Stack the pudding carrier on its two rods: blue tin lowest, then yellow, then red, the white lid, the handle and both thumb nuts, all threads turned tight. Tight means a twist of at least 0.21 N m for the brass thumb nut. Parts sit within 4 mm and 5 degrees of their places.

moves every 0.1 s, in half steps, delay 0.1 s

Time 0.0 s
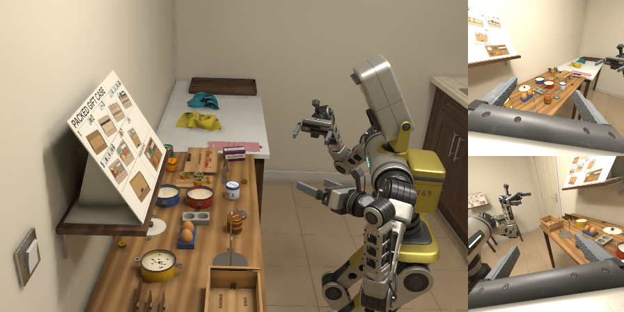C526 R577675648462515409407497538110e633729709 L560659534436507577576524561110e606726497

hold
B504500505
B513500518
B525501535
L497502498 B536502550
R497500498 B543502560
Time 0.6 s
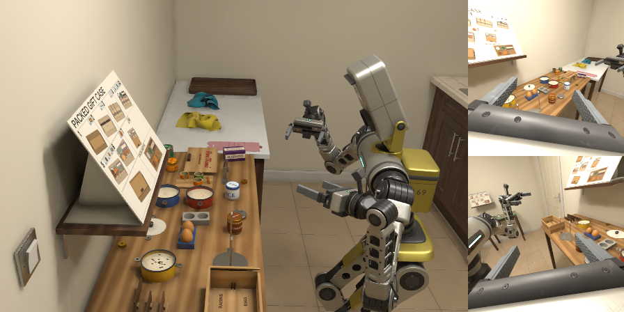C526 R567675643469515406405497531110e622729709 L558659529431507572571525566110e607726496

B546502564
L500500500 B546503563
B541502557
R501500498 B532502545
B521501530
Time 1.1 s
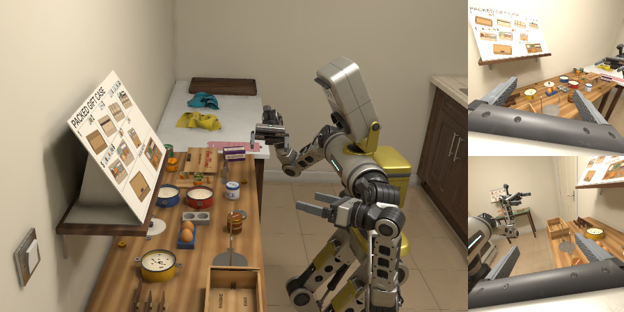C526 R535675624492515401400498508110e573729700 L552659510416507554554524581110e608726490

B510500513
R503500504 L501500503 B509500493
B519500472
L495502502 B534499455
B543498446
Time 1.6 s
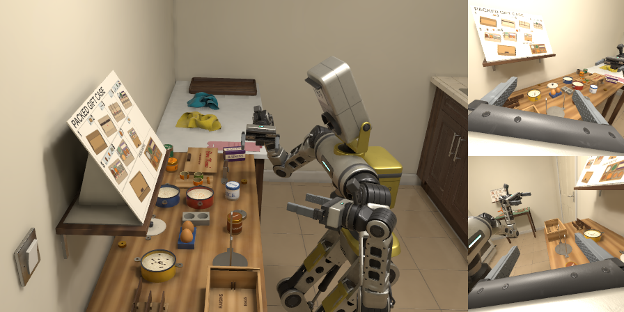C526 R527674624490515402401497510110e562729698 L542659510417507555555525580110e601726488

L495500502 B544498447
B536498456
B522499472
L505498498
L508498498
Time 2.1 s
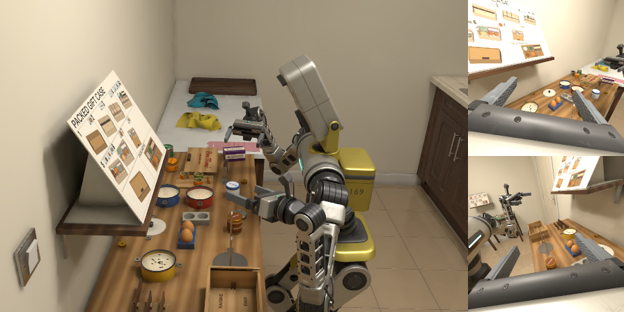C526 R512675636475515404403498525110e560729704 L509659521427507568567524570110e562726491

hold
hold
hold
hold
R474498506508500498500
R445496513517500494500
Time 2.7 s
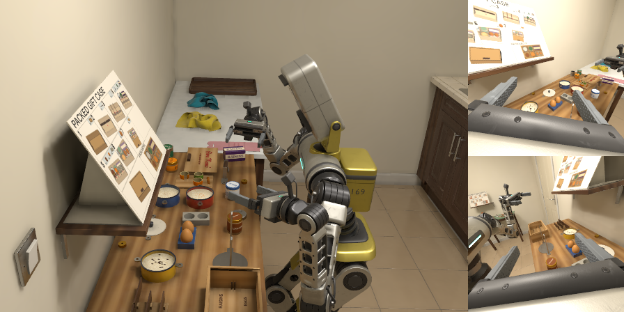C526 R514675636475515404403497525110e560729703 L511659521426507567567524570110e562726490

R421504518524502490500
R405518523528502491500
R401532525531502490500
R401544525533504491460e444456494
R404552524533504491460e444464485
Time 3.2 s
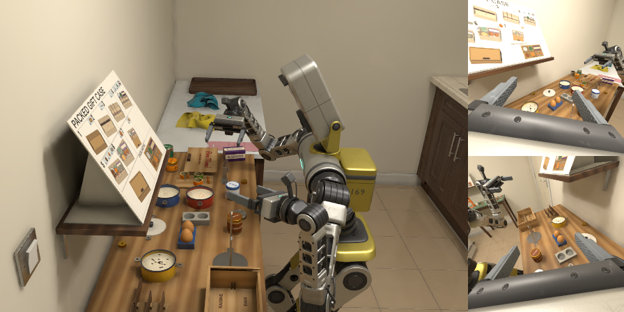C526 R492678641477538410403500525110e546713710 L511659521426507567567524570110e562726491

R407556524531504490460e445466479
R409560523533504491460
R414568519534504489477
R425580515535504490500
R436588512535504490500
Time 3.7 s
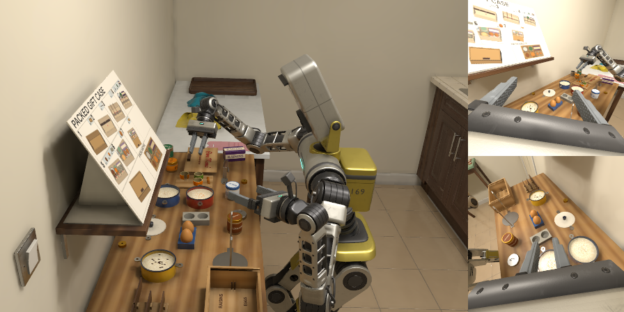C526 R465696647480568429404501528026e529702702 L511659521426507567567524570110e562726491

R448596508535504490500
R460600503535504490500
R476594498532504492500
R488578498524504495500
R495552497515502497500
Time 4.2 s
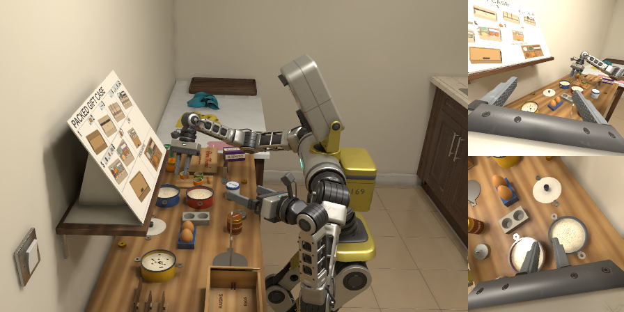C526 R454719649485587452405501531026e524702697 L511659521426507567567524570110e562726491

R497530496510502499500
R499516497505502498500
R501508498
hold
R500500500
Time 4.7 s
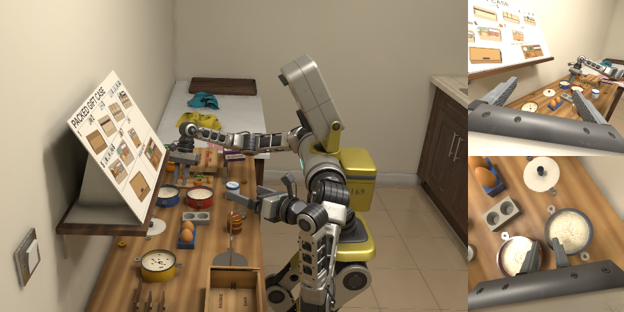C526 R453727648486591460406500533026e524703695 L511659521427507567567524570110e562726491

hold
hold
R498514495
R496530486
R495540481
R494540483500498500500
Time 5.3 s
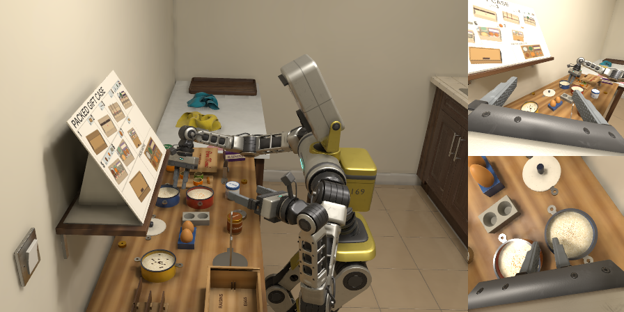C526 R453731646486591460406500533026e524704694 L511659521427507567567524570110e562726491

R496532486
R498520492500500500500
R497508496
hold
R500500500500500500474
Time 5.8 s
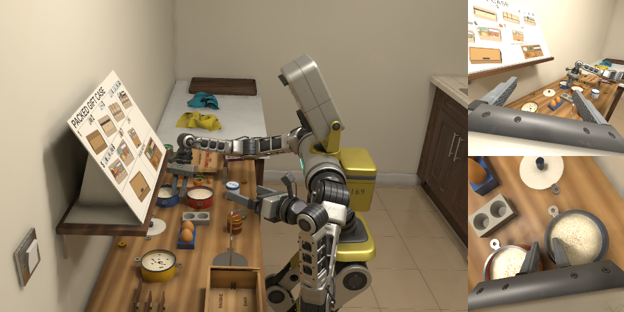C526 R452737644486591460405500532026e524707692 L511659521427507567567524570110e562726491

hold
hold
hold
R500496500 L500502500
R500476500e496498495 L495510504499498493500
R502450501 L489520508499498486500
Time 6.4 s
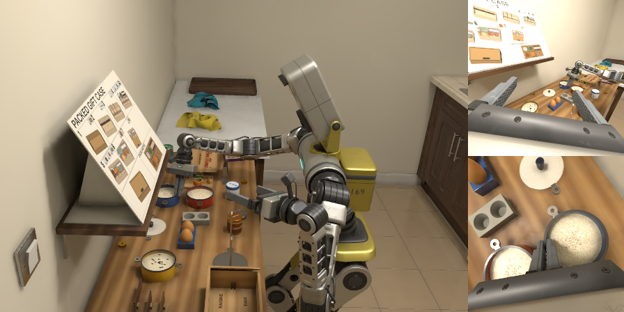C526 R452737644487591460405500533005e524707692 L511659521427507567567524570110e562726491

R508420498 L483532511497496477500
R522404498 L479542513495494472500
R544406499 L478546515496492470500
R564418499e516476537 L478548515496490470500
R580436496499502502500e527476550 L478546515496488470500
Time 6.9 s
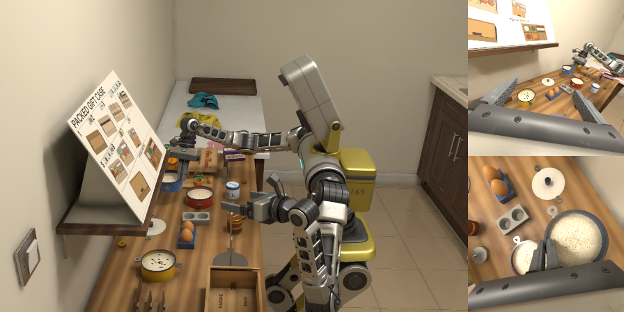C526 R457718644487591460405500533005e522701694 L506669524427525564567512573110e566724488

R589448497e538470560 L478546515494488469500
R595456493e536476550 L479546513493488471500
R595456489500500500500e532476541 L479544513495488472460
R593458481500502500500e524476531 L479544513495486472460
R589458472e513468521 L478544515495484472460
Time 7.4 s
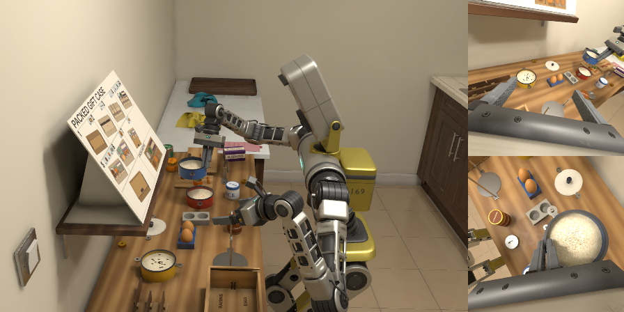C526 R484702642486591460406500534005e532693709 L499683528431550553559496581086e570715481

R582458456e500460509 L478544515494484474460
R573458442500500500500 L479544513493482476464
R560462426500502500500 L480544512493482476500
R545468415e447464452 L479542513495482476500
R527476419e452456450 L481538510495484481500
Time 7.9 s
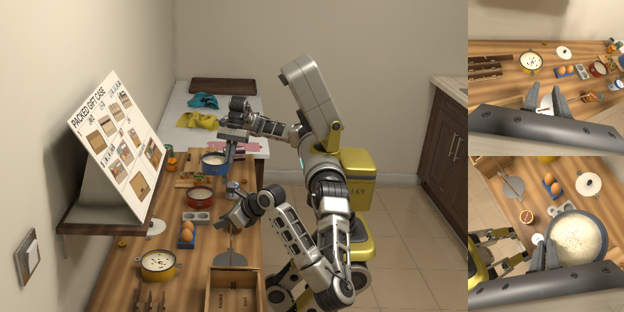C526 R503692627486591461407500536005e524683703 L493695532439569538543488590026e569699473

R513482427499500502500e458464452 L484532512494486483500e491418479
R506484432 L483528509494486485500e487420486
R502488439 L483526502496486486500e477460496
R498490442499502502500 L485524503497488489500e465502506
R496490445 L484524505495490488500e451528514
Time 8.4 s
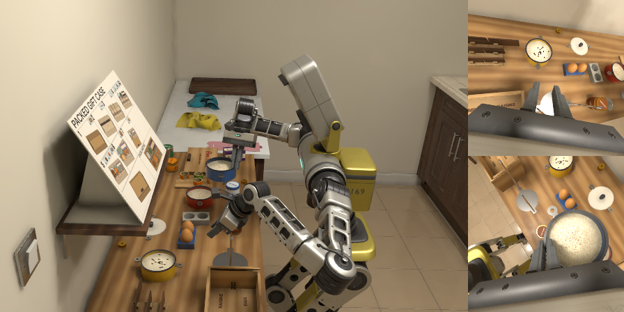C526 R506688609485591461407501536005e516677692 L488703534445579527529488595026e565685471

R495490440 L481526505493488487500e438544525
R493490423 L472534505493482484500e429546534
R493490405 L460544503491478483500e425540541
R497492398 L447548500489478483500e425536545
R505496397499502502500 L439546498489478483500
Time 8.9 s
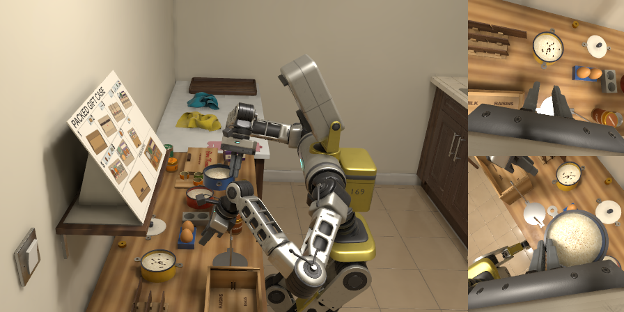C526 R505686586485591461407501537005e507671668 L480713535455588512510492599026e544697480

R511502398 L430542491490480485500
R519508401 L423536482490484490500
R528516404 L420528479494490494500
R533520411 L426520477497494498500
R534522427 L440516480
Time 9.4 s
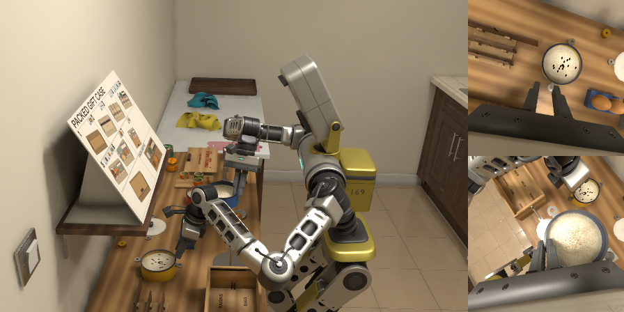C526 R509689561485591461407501537005e507667648 L461723532464593499496499600026e532701490

R529520443499502502500 L458514486500498500500
R520512463 L475514491
R513506480 L489510496
R507502492 L496506500
R504500497 L497504501
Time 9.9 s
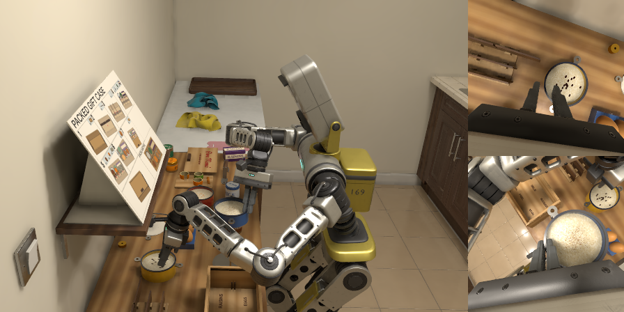C526 R516694547485591461408501538005e509667635 L451727529465594498494500600026e527701494

L500502500
R500498500501500503500
hold
hold
hold
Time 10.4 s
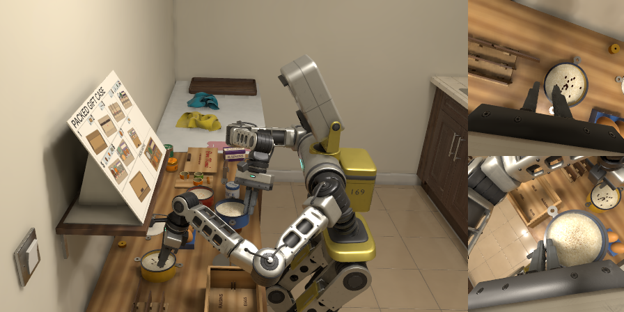C526 R516694547484591461408500538005e509667635 L451727529465593498494500600026e528701494

hold
hold
L503500499
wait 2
R500520500 L496508500
R500542500 L491518500
R500550500500502500500 L489530499
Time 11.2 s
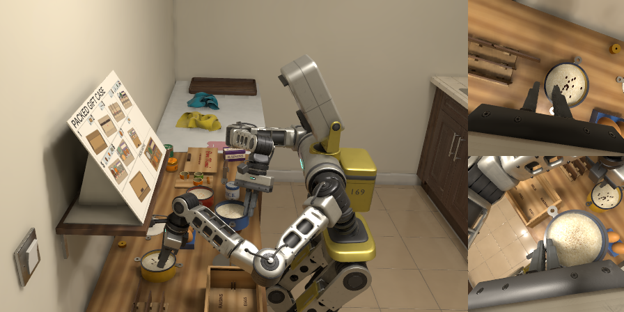C526 R516697547484591461408500538005e509668635 L451728529465593498494500600026e528701494

R500546500 L488534498499500502500
R500544500499500502500 L488532498
R499544502 L489526499
R499556502 L493518501
R500572500 L496512500
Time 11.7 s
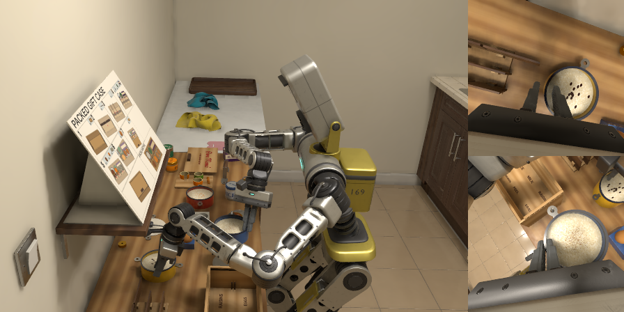C526 R516711547484590460408501539005e508675637 L448736528464593498494500600026e528704495

R500578500
R501578503
R501570503
R500558500
R500538500 L500500500
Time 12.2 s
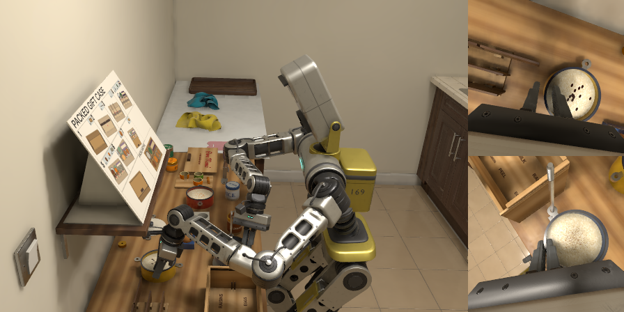C526 R516732547484590460408501539005e508686639 L447737528464593498494500600026e528704495

R499520502
R499506502
hold
hold
R500502500500500500513 L500500500500502500474
hold
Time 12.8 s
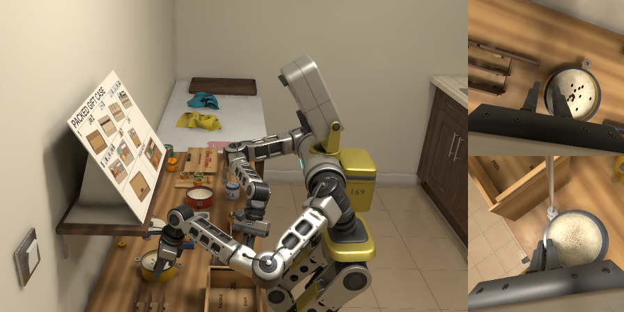C526 R516736547484590460408500539005e508689639 L447738528464593498494500600026e528705495

L500500500
hold
R500486500 L503488499
R500462500 L509466500
R500432504 L527442501
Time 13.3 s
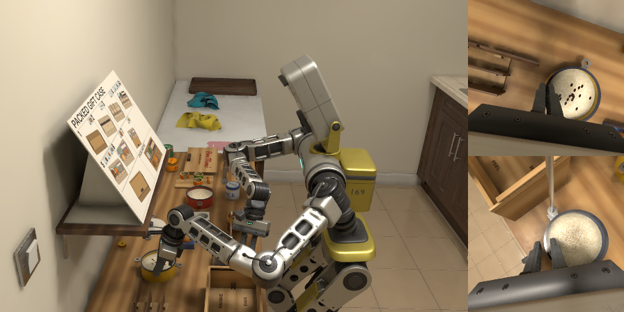C526 R516735547484590460408500539018e508688639 L447737528464593497495501600005e528704495

R498410508 L555430501
R493398517500502500500 L573428500
R489398528500504500500 L579430498
R484408546501504498500e495464534 L573428500503502499500e517486482
R477422563501506498500 L559422501503508499500e518456471
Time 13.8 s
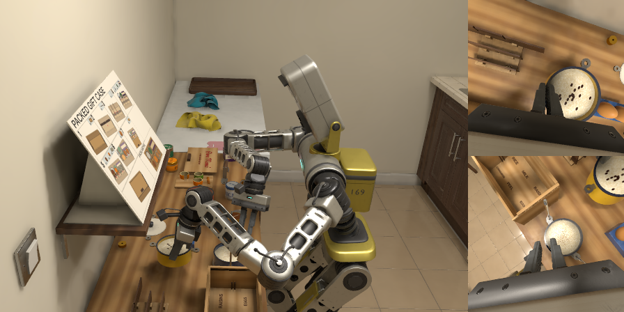C526 R514712551483590460408501540018e507676641 L462720528464593497495501600005e533699488

R469440577500508500500 L541426505500516500500e515434469
R467460589502508501500 L525434509500526500500e509450480
R463482596503508499500 L515450515503534499500e497474496
R461498599501510498500 L511462517502536501500e500482496
R461510599500510500508 L511470517502534501500e504480493
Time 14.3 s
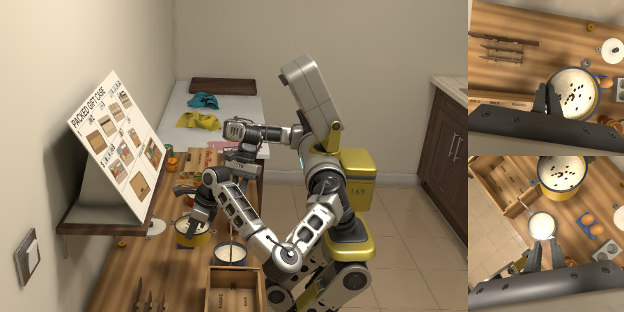C526 R505697575481591463412501547018e507673666 L473702530465593506518500598005e536687483

R461518599500510500500 L514474517502534501500e502486497
R462524598501508498500 L515478518500536500500
R462526598503508499500 L514482519500536500500
R462526598502510501500 L516484520503534499500
R463526596502510501500 L517484519503534499500e506486494
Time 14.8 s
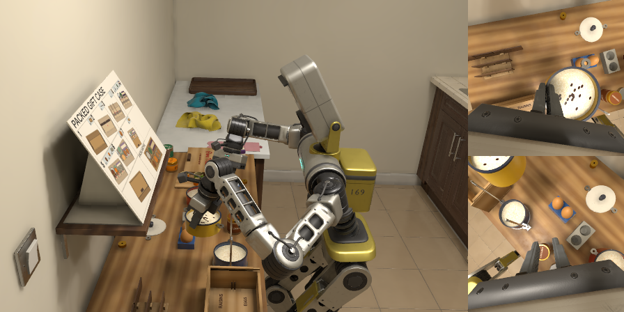C526 R494703602478591465416501555026e515680691 L476696535468593517550501587005e535685483

R463526596500510500500 L515486518500534500500e507482492
R463524599500510500500 L515486518500534500500
R462526600502508501500 L517486519503534499500
R462524598502508501500 L519488520503536499500
R463524596500510500500 L519490520501536498500
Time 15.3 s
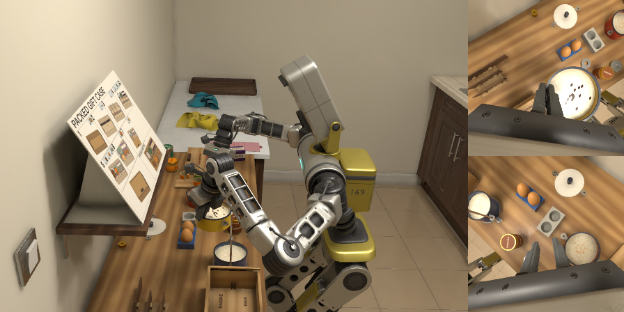C526 R483710629474591467421500562026e530685709 L481693540476593527575501566005e535683482

R463526596500510500500 L521490521501534498500
R462528598500510500500 L522492522501534498500e497492501
R460528597500510500500 L524498523501534498500e501486498
R462536580502510501500 L524502523501532498500
R465550551502510501500 L523506524501528498500
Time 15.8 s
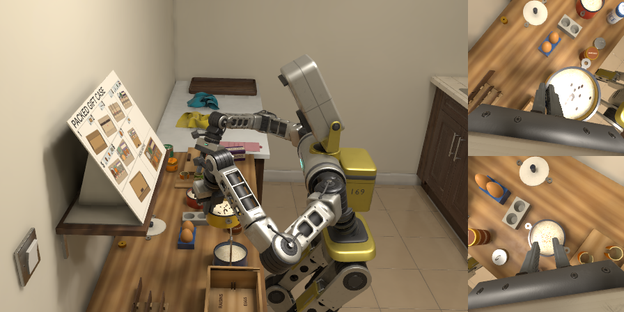C526 R474716653472591469427501568026e541686717 L486692545485593533592500540005e534681483

R471550523500508500500 L519508520501520498500
R481536505 L515506515501512498500
R492520498 L511504509501508498500
R497510496 L506500506
R499506497 L503500502
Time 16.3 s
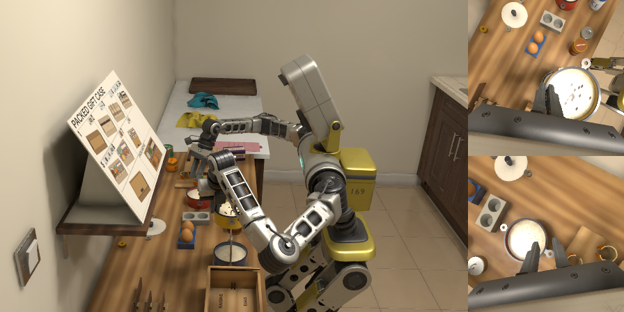C526 R467727660470591470430501572026e542689717 L491694550492593535597500523005e533682484

R499502497500502500500 L502498501
hold
hold
R502500501
R500504500 L500508500501502498500
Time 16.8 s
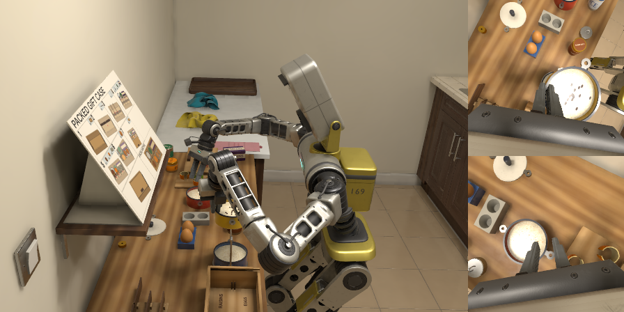C526 R467728660470591471431500572026e542689717 L491694551492593535597500523005e533682484

R497512496 L500530500
R493522492499500502500 L501546498
R490530490 L501548498501502498500
R488532489 L500544500
R490528490502500501500 L502538501
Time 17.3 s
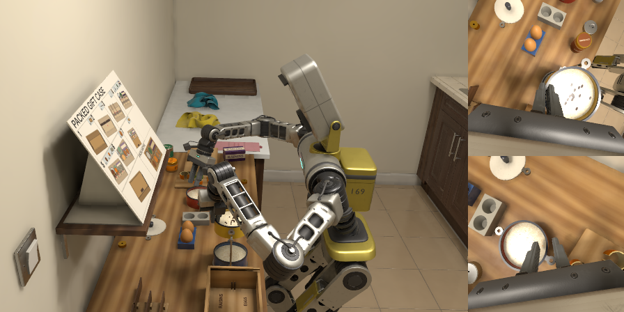C526 R465733658469590470431500572026e541691716 L491704550492593535598500522005e536686482

R492520493 L502544501
R496514495 L501560498
R499508497 L501566498
R500504500 L502560501
L502544501
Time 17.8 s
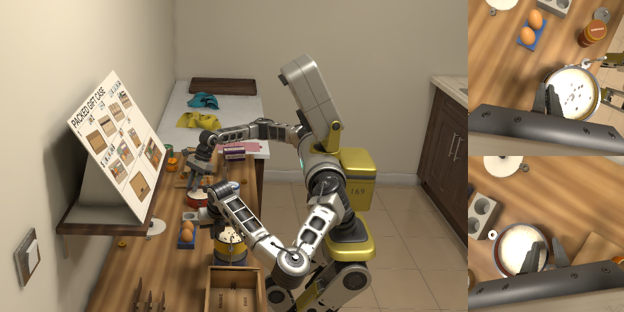C526 R464737656469591471431499572026e539693714 L491720551493593535598500521005e541690480

R500500500 L500526500
L501512498
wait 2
L500500500
hold
R500500500500500500474 L502502501500500500513
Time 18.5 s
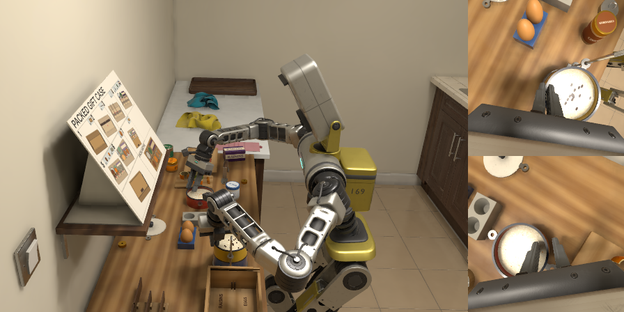C526 R464737656469591471431499572026e539693714 L491725550493593535598500521005e542692480

hold
L500502500
hold
R500486500 L500494500
R500462500 L500480500
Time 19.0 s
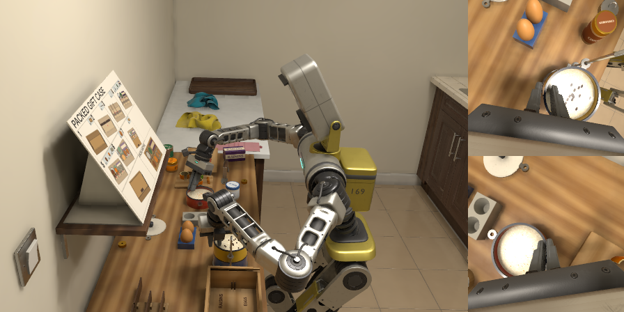C526 R464737657469591471431499572005e539693714 L491725550493593535598500521018e543692480

R499428497 L498458499500498500500
R504402493498502499500 L495438497500494500500
R508396477 L490430497500486500500
R517404457498504499500 L485434494500480500500
R526422437 L482444492501476498500
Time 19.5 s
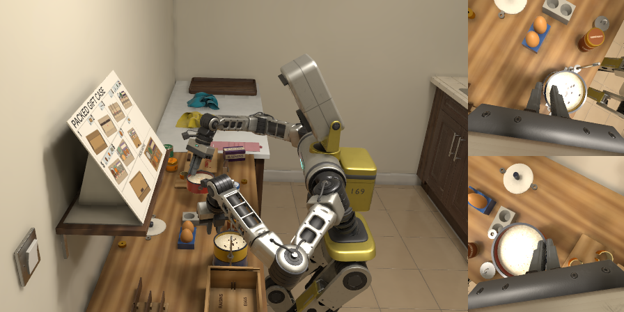C526 R465716653469591472432499573005e536687714 L489711550490593535596500529018e539689481

R534442418e463474472 L480454491501474498500
R535458408e459480466 L480464491501474498500
R537468404498502499500e455484457 L480470491503474499500
R536470403e454482451 L480472491503472499522
R536470403 L480474491503472499500
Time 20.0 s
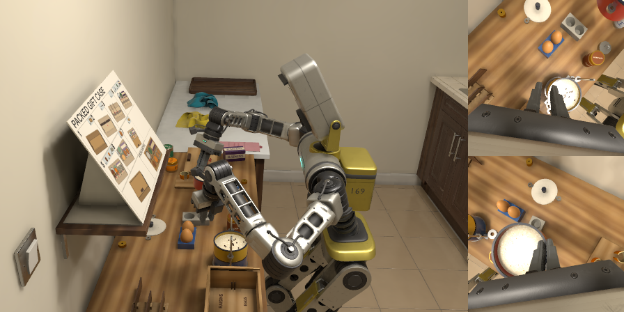C526 R475702627468591472433499575005e523680702 L483699547482593532584497554035e535684483

R533470404 L480478491503474499500
R532470401497502501500 L483480490503474499500
R532470401 L483482490504474500500
R529470402498502499500 L480482491504474500500
R528470401 L480482491504474500500
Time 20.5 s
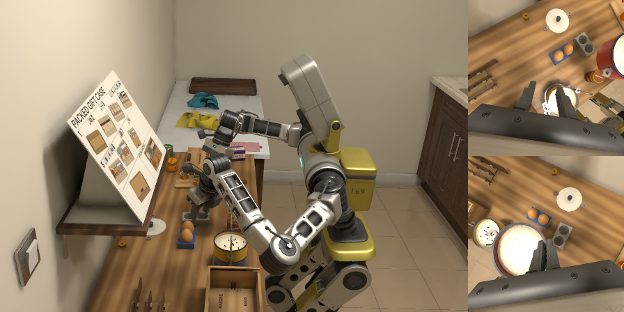C526 R484695603467590473434499575005e513675686 L479694545476592531570495571040e534683484

R526470400 L480484491505474498500
R528478401498502499500 L480482491507474499500
R529490399 L482482492506474501500
R527500405 L482482492506476501500
R525510418 L480484491506476501500
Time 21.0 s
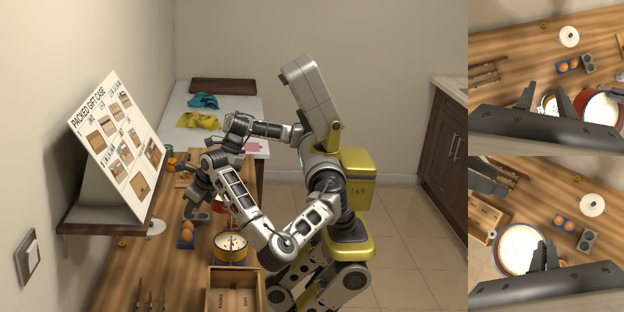C526 R492691573467591474436499577005e506666655 L473689542468590529548490587040e532681485

R521512438 L482484492506476501500
R513510459 L485486494504480500500
R507504479498500499500 L489490496504486500500
R503502490 L492494498503492499500
L497496498502494501500
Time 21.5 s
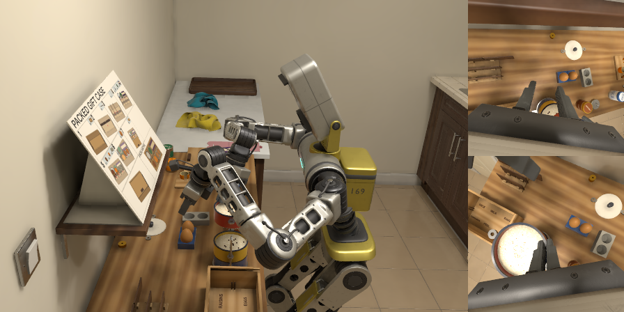C526 R495694563467591474436499577005e507665646 L469686541464589527534486593040e531680485

L500498500500498500500
L500500500500500500500
R500498500497500498500
hold
hold
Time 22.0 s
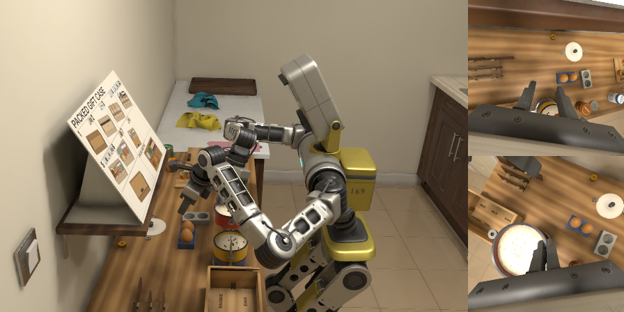C526 R495694562468591473436500577005e507666646 L468686540463589527533485593040e531679485

R502516501500500500500
R503536499
R501548498501498498500
R500546500
R502538501
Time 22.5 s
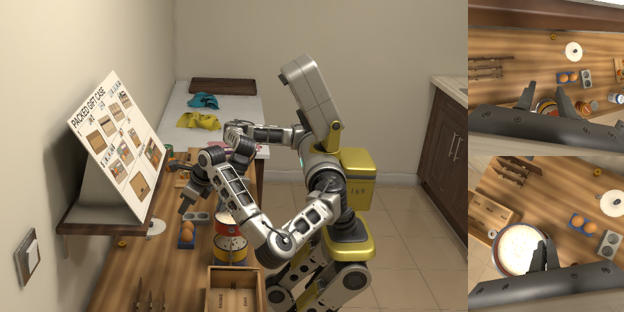C526 R495704562468591474435499576005e506671647 L468686540463589527533485593040e531679485

R502530501
R500532500
R500536500
R503530499
R503518499
